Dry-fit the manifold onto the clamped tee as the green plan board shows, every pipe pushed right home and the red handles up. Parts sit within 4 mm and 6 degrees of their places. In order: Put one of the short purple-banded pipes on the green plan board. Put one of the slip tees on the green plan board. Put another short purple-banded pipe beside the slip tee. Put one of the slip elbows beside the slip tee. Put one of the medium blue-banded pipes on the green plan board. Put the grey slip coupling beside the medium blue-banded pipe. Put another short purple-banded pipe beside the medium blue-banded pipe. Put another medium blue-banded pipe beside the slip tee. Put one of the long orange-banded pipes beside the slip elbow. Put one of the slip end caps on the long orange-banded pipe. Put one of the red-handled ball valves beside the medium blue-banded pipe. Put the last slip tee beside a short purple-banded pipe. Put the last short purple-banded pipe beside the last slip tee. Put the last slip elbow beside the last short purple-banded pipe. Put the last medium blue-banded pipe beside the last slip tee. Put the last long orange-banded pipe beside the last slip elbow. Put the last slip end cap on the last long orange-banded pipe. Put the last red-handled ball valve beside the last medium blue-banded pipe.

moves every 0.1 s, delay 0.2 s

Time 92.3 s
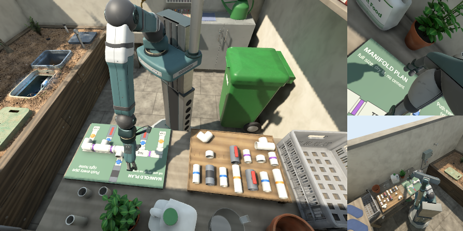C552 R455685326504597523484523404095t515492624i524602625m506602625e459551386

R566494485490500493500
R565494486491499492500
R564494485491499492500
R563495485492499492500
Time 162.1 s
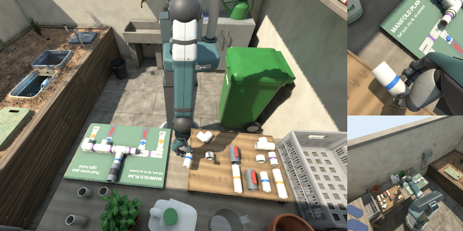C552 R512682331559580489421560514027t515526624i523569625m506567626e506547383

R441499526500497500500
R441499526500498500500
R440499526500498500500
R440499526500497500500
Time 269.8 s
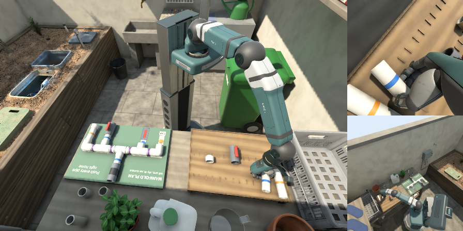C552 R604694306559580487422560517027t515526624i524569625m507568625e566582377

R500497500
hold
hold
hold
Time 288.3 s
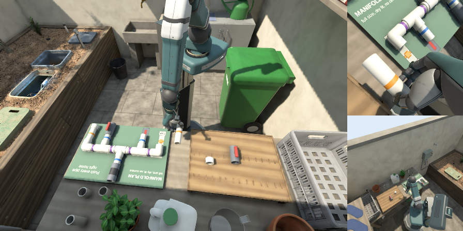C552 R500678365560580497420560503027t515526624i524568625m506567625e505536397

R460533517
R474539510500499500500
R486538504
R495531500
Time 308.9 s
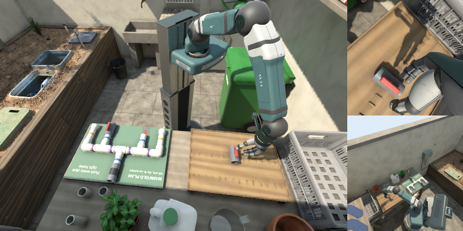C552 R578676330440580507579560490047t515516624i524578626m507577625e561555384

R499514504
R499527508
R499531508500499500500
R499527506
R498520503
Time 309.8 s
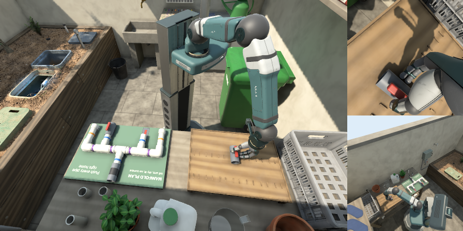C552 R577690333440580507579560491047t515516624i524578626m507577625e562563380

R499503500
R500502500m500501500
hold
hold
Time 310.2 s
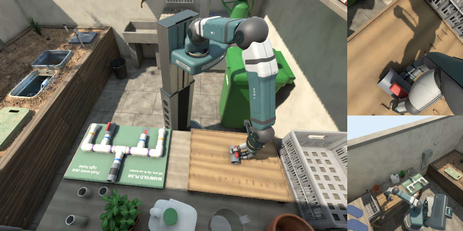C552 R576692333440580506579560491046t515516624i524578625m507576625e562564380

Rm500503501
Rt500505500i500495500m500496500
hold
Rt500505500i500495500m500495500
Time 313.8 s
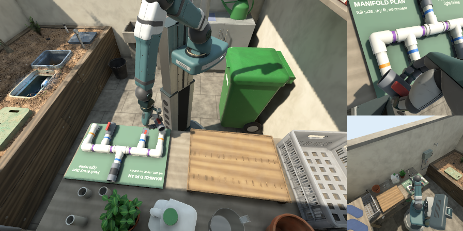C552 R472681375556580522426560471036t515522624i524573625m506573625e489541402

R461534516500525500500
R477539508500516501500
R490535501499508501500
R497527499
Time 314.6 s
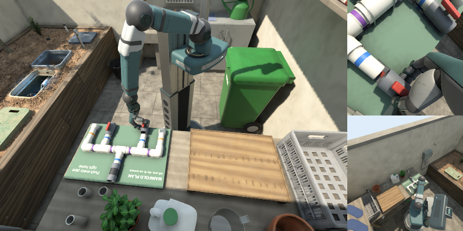C552 R451701383560580494421560508036t515522624i524573625m506573625e469559407

hold
R500502497
R500505494
R500505493
R500503494
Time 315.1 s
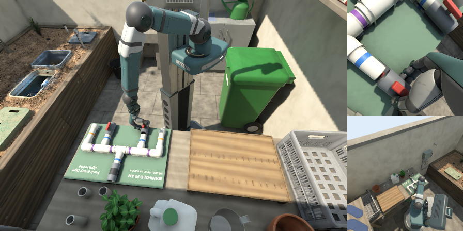C552 R451702382560580494421560508036t515522624i524573625m506573625e469560406

R500501496
R499499496
R499499495
R500499494
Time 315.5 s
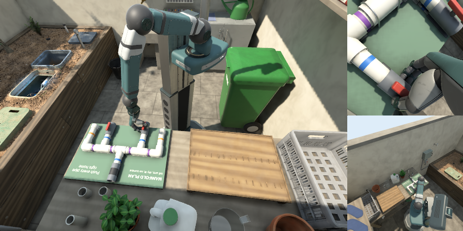C552 R451703380560580494421560508036t515521624i524572625m506573625e469561404

R500500496
hold
hold
hold
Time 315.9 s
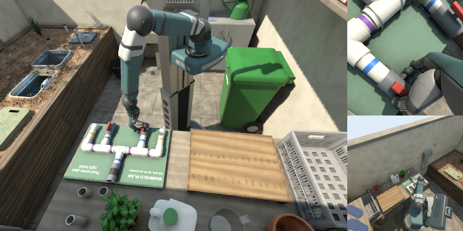C552 R451703378560580494421560508036t515521624i524572625m506573625e469562403

R499499497
R498499494
R498499493500501500500
R498499494
R499499496
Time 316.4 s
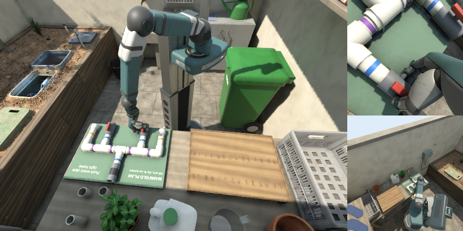C552 R451703376560580494421560508036t515521624i524572625m506573625e470562403

R499500498
hold
R499500499
R500499499
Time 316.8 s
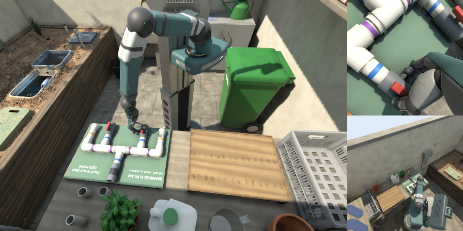C552 R450703374560580494421560509036t514521624i524572625m506573625e470563402

hold
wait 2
Rt499491500i500500501m500499500
Ri500500501m500499500
Ri500500499m500500499
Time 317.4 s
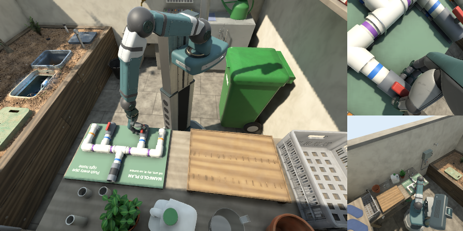C552 R450703374560580494421560509036t514521624i524572625m506573625e470563402

R500500500t499492499i500500499m500501500
Rt499494500m500501500
hold
Rt499496500
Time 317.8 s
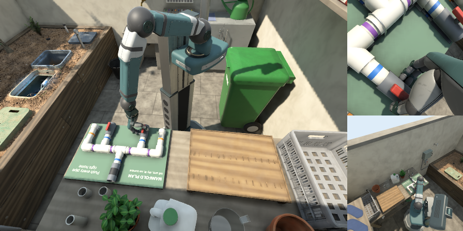C552 R450702374560580494421560509046t513511623i524572625m506573624e470563402

Rt500498500
Rt500498500
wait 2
R499500500
R497499501
R496497501
R496495501
R497490502t500499500
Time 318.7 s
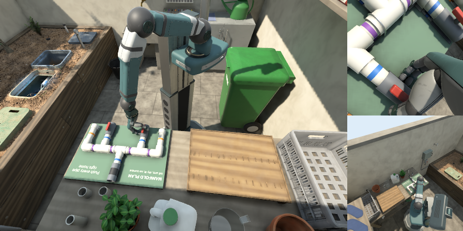C552 R450702374560580494421560509051t512506624i524572625m506573625e470563402

R499484504
R501478508
R503477510
R502485507
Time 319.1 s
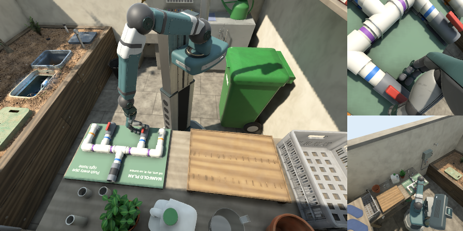C552 R448698375560580494421560509052t512506624i524572625m506573625e470559404

R501494503
hold
hold
R500492500t503503501i500513501m500513501
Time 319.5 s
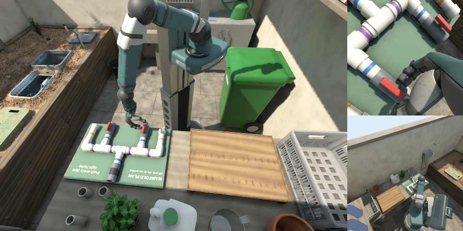C552 R449692378560580494421560509052t512506624i524572625m506573625e472554407

R500482500t503499501i500517501m500517501
R500470501i500515500
R501462503
R501455504
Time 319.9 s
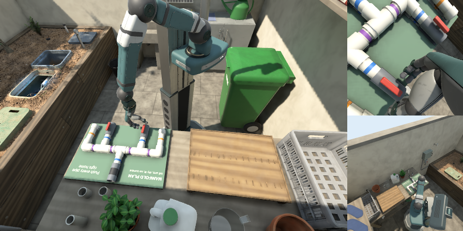C552 R449689378560580494421560509061t514507624i524582626m506583626e473551408

R501452505
R500455504
R500462504
R500471503
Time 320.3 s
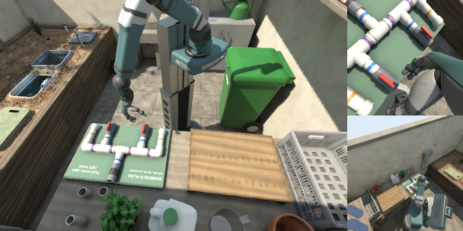C552 R449671379560580493420560509070t515505625i524589625m506589626e480538414

R500479502
R500489501
hold
hold
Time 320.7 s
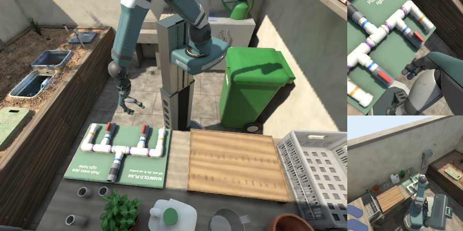C552 R449658381560580493421560509070t515504625i524589625m506590626e486530419

R500500499
hold
hold
hold
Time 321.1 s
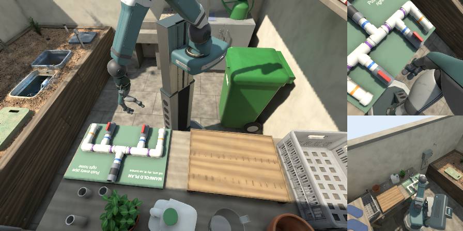C552 R449657381560580494421560509070t515504625i524589625m506590626e486530420

hold
hold
hold
hold
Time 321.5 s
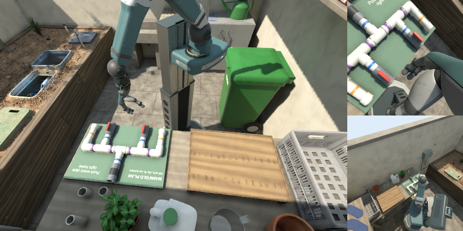C552 R449657381560580494421560509070t515504625i524589625m506590626e486530420

hold
hold
hold
hold
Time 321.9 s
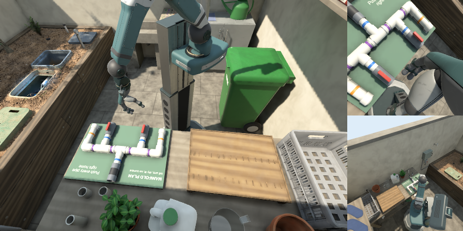C552 R449657381560580494421560509070t515504625i524589625m506590626e486530420

done
